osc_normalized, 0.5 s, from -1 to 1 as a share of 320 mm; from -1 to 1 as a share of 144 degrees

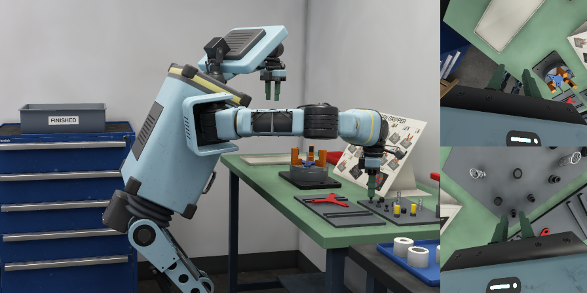R 572 -317 48, 1 0 -100, -51 -86 0, 24. L 455 359 307, 0 0 -100, 49 -87 0, 38. Base. Camera -327 -1887 487, 23 96 -17, 97 -24 1

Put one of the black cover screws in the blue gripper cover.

[-0.001, 0.000, -0.038, 0.000, 0.000, 0.000, 0.56, 0.000, 0.000, 0.000, 0.000, 0.000, 0.000, 0.30, 0.000, 0.000, 0.000]
